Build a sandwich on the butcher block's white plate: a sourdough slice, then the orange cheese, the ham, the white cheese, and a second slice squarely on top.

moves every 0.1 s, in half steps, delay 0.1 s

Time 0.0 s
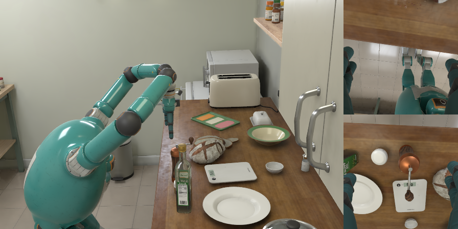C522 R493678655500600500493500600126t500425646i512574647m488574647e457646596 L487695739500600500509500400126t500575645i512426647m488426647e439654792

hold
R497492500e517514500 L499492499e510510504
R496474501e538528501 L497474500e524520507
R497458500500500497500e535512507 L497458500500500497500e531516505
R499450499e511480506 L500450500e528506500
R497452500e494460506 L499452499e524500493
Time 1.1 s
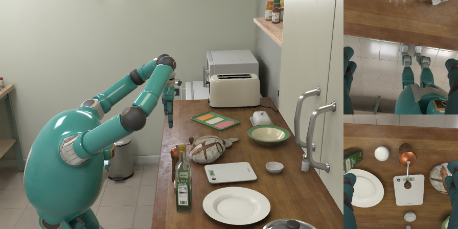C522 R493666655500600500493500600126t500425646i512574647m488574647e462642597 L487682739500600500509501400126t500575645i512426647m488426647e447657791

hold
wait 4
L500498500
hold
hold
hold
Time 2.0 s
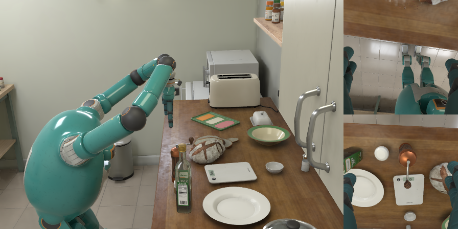C522 R493666655500600500493500600126t500425646i512574647m488574647e462642597 L487682739500600500509500400126t500575645i512426647m488426647e447658791

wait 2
R500478500e489480506 L504502501500494500500t500492500i500508500m500508500e496494501
R500454500e475456514 L509506503500484500500t500488500i500512500m500512500e493490501
R499430501e459434527 L514508506497474500500t500489500i500511500m500511500e490486502
R500422500e448424539 L518512507497468500500t500491500i500511500m500511500e490484504
R500428500e449434540 L520512508497464500500t500493500i500509500m500509500e487478502
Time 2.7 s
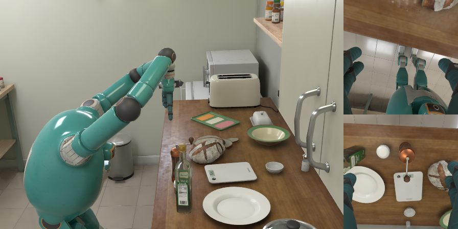C522 R493655655500600500493500600126t500425646i512574647m488574647e457634601 L489684740499600499523500403109t500564646i512438647m488438647e446656792

R499448499e461452531 L521512507499462499500t500494500i500504500m500504500e486474500
R499476499e480476517 L521512507499462499500t500495500i500504500m500504500e493486499
R500492500 L523512505497462500500t500500501i500504500m500504500e499496499
L523514508499462501500t500502500i500502500m500502500
L523512508499462499500t500501500
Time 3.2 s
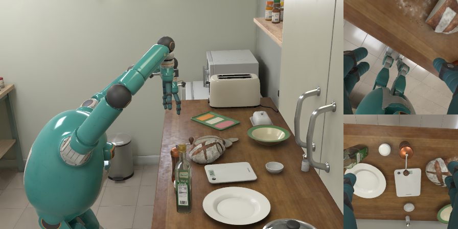C522 R493646655500600500492499600126t500425646i512574647m488574647e449624607 L495687742500600497556498417094t500557646i512446647m488446647e444652792

L521512507499462499500t500490500i500507500m500507500
L521514507497462500500t500497499i500499500m500499500
L521514507499462499500t500494500i500504500m500504500
L521514507499462499500t500503499i500496500m500496500
L521512507499462499500
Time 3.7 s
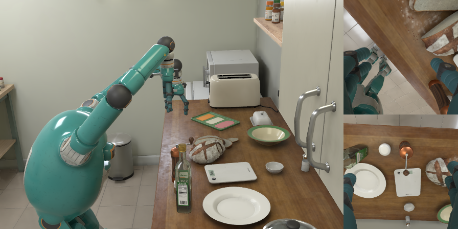C522 R493646655500600500492500600126t500425646i512574647m488574647e449624607 L501691744502600497581497442086t500552646i512449647m488449647e445653791

L521514507499462499500
L521514507499462499500
L523514508499462499500
L521512507499462499500
L521512507499462499500
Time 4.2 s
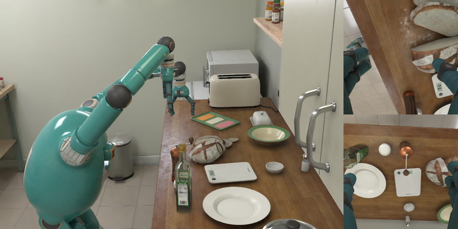C522 R493646655500600500492500600126t500425646i512574647m488574647e449624607 L507695746504600496597495475092t500555645i512446647m488446647e446654790

L521512507499462499500
L521514507499462499500
L521514507499462499500e506494491
L521514507499462499500e504496493
L521512507500462497500
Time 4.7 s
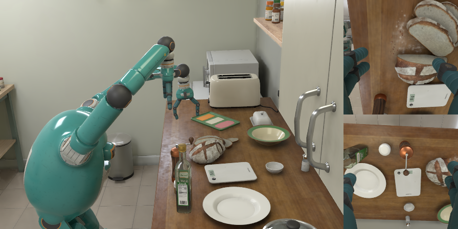C522 R493646655500600500492500600126t500425646i512574647m488574647e449624607 L513698747506600497599494511092t500555645i512446647m488446647e448655789

L521516507501462499500
L521512507500462497500
L521512507499462499500
L521512507499462499500
L521514507501462499500
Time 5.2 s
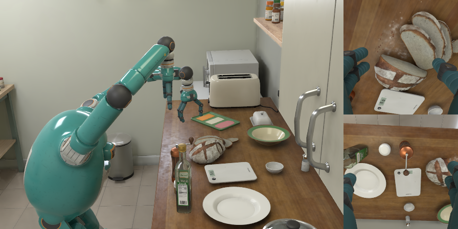C522 R493646655500600500493500600126t500425646i512574647m488574647e449624607 L519702749509600499589493545092t500555645i512446647m488446647e450655787

L521514507501462499500
L521514507500462497500
L521514507500462497500
R500500500 L521514507501462499500
L520512505501464499500
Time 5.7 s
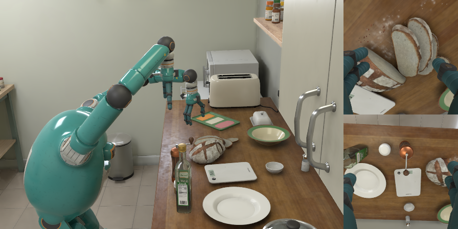C522 R493646655500600500492500600126t500425646i512574647m488574647e449624607 L525706751510599504567491574092t500555645i512446647m488446647e453656784

L520512505501466499500
L516510504500474500500
L509506503500484500500
L504502501500492500500
hold
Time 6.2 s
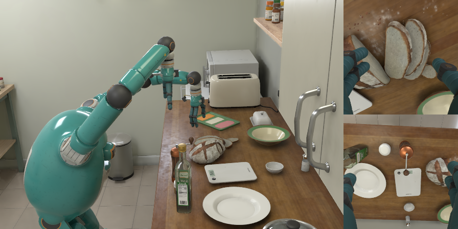C522 R493646655500600500492500600126t500425646i512574647m488574647e449624607 L528708753509599507547490588092t500555645i512446647m488446647e456658780

hold
hold
L508514497503502497500
L518532493507502496500
L531554486510504496500
L541570481514506494500
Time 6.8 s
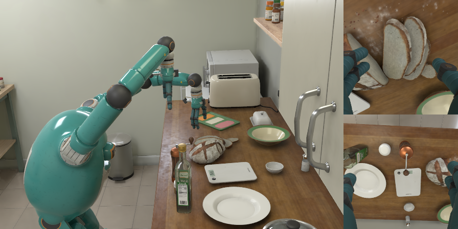C522 R493646655500600500492500600126t500425646i512574647m488574647e449624607 L530711752511599509547487587092t500555645i512446647m488446647e457659778

L542580480515506493500
L539576480514506491500
L527566487508504494500e520526472
L514552494
L507538499
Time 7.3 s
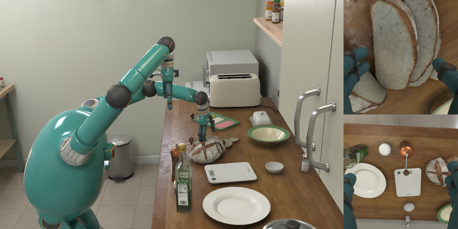C522 R493646655500600500492500600126t500425646i512574647m488574647e449623607 L540731748516597520551475582092t500555645i512446647m488446647e464668769

L501534501
L500528500
L499524499
L499516499
hold
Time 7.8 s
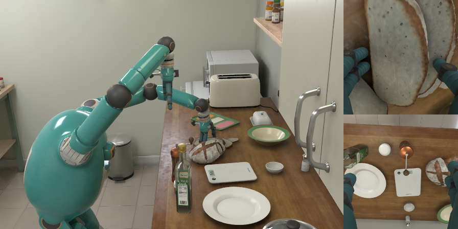C522 R493646655500600500492500600126t500425646i512574647m488574647e449623607 L541739747517597520550474582093t500556645i512446647m488446647e465672768

Lt500498501
hold
Lt500497501i500499500
Lt500497500m500500499
hold
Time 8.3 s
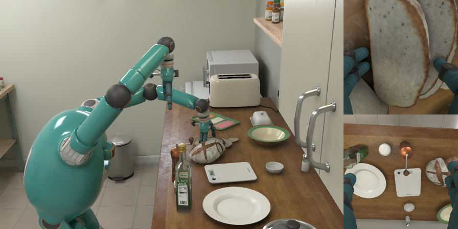C522 R493646655500600500492500600126t500425646i512574647m488574647e449623607 L541739747517597519551475582093t500557646i512447647m488446647e465672768

Lt500497500
Lt500497500
Lt500497500i500499500
Lt500495500i500502500m500503500
L500504500t500494500i500505500m500506500
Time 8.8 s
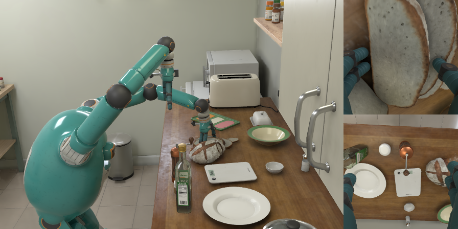C522 R493646655500600500493500600126t500425646i512574647m488574647e449623607 L541739747517597519550475583092t500555645i512446646m488447646e465672768

L500504500499500501500i500506500
L500504500497500503500
L500504500496500504500
hold
Lt500498501i500503501m500503501
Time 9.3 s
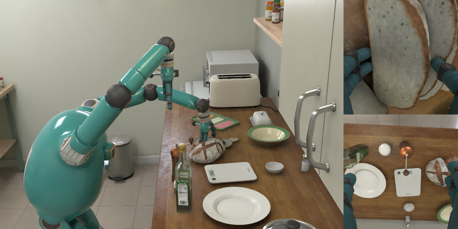C522 R493646655500600500493500600126t500425646i512574647m488574647e449623607 L541740748515597518551477583085t500553645i512451646m488451646e466673768

Li500501500m500501500
Li500502500m500502500
Lt500493500i500505500m500505500
Lt500496500i500501500m500501500
Lt500492500i500503500m500504500
L500500500i500504497m500505497
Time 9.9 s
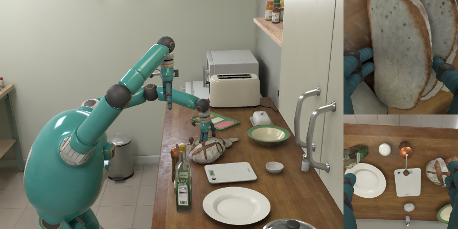C522 R493646655500600500492500600126t500425646i512574647m488574647e449623607 L541740747515597518551477583082t500553645i512454647m488454646e466673768

hold
L501502501t500495500i500502500m500502500
L501504501t500491500i500504501m500504501
L501504501
L501504501
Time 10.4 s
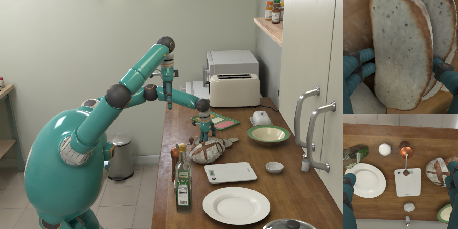C522 R493646655500600500492500600126t500425646i512574647m488574647e449623607 L542740748515597518551477583077t500551645i512456645m488456645e466673768

Lm500504500
L500504500
L501504501t500493500m500504499
Li500503499
L500504503
L499496501
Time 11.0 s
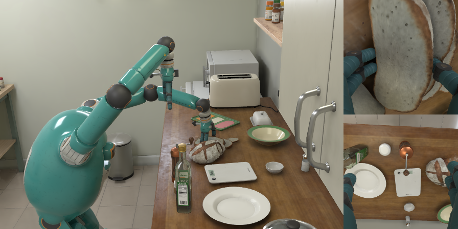C522 R493646655500600500492500600126t500425646i512574647m488574647e449623607 L542740748515597518551477583073t500548645i512458646m488458645e466673768

L500480500i500503499
L500454500t500493500i500504498m500504498
L500428500
L500410500
L500406500t500495500m500503498
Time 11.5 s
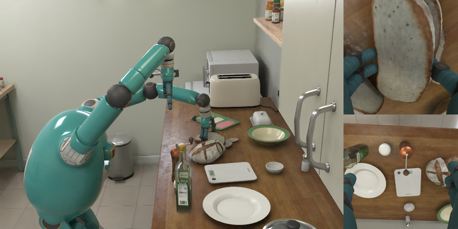C522 R493646655500600500493500600126t500425646i512574647m488574647e449623607 L542731749515597517551477583067t500545645i512460644m488460644e465669768

L500416500
L499440499i500503499m500503499
L500464500
hold
L500498500m500503499
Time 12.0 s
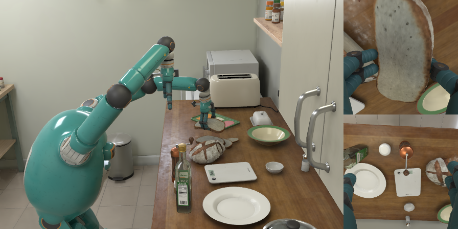C522 R493646655500600500492500600126t500425646i512574647m488574647e449623607 L542712749515597517551478583066t500543645i512461643m488460642e464661765

Li500502499
hold
hold
B502499497
B509498487
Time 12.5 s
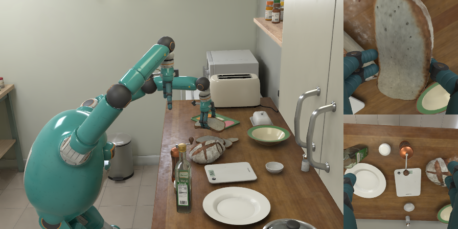C522 R493646655500600500492500600126t500425646i512574647m488574647e449623607 L542712749515597517551478583065t500543645i512461642m488461642e464661764

B520495473
B531491458
B540487445
B546485436
B549484430
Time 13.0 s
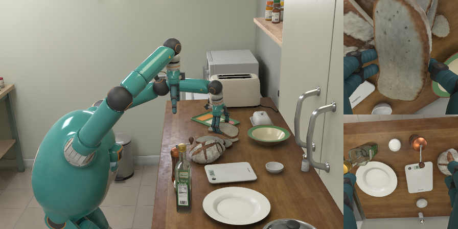C522 R501646639500600500504500600126t500425646i512574647m488574647e452623596 L561712726517597515560478577065t500543645i512461642m488461642e485661751

B550483428
B549483430
B546485435
B540487443
B532490455
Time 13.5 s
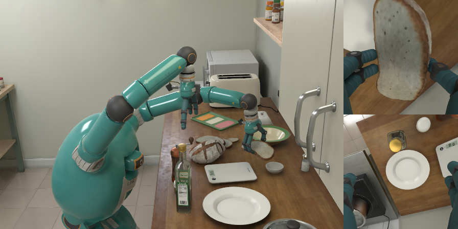C522 R513646600500600501530499595126t500425646i512574647m488574647e454623572 L593712668520597511578478558065t500543645i512461642m488461642e526661712

B522494469
B511497484
L497496506499500499500
hold
hold
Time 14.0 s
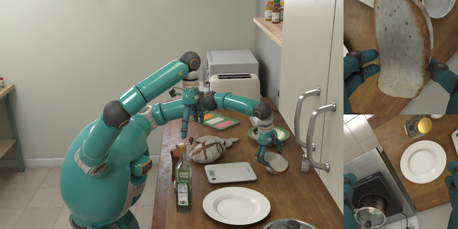C522 R515646584500600501540499592126t500425646i512574647m488574647e453623562 L601712644521597509584478550064t500542645i512461642m488461642e539661694

hold
hold
hold
hold
L497500500
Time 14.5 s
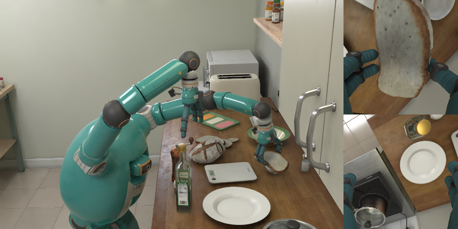C522 R514646584500600500540500592126t500425646i512574647m488574647e453623562 L601712644521597508584478550064t500542645i512461642m488461642e539661695

L487502490499494501500
L476504479496488504500
L460504464493482507500
L449506452492476509500
L442506443490472510500
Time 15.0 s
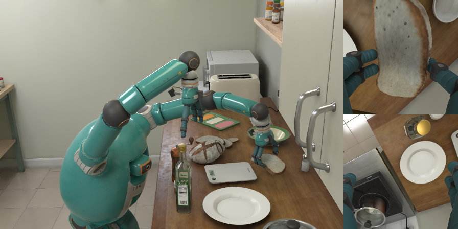C522 R514646584500600500540500592126t500425646i512574647m488574647e453623562 L596713640518598507580481557064t500542645i512461642m488461642e539661694

L440506438487470510500
L441506437487468510500
L441506437486468509500
L440506435486470509500
L439506437486470509500
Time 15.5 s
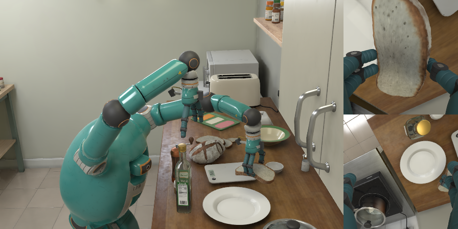C522 R514646584500600500540500592126t500425646i512574647m488574647e453623562 L580714623509600500561495579064t500542645i512461642m488461642e537661688

L439506434486470506500
L440506435484470504500
L443506441484472504500
L451506450487474504500
L464504462490480502500
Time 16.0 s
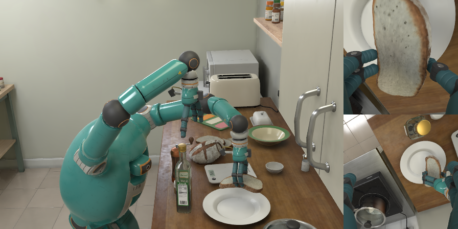C522 R514646584500600500540500592126t500425646i512574647m488574647e453623562 L563716606506599488537509592064t500542645i512461642m488461642e536661683

L474502475493488501500
L489500489496494501500
hold
L500500500
hold
L500502500
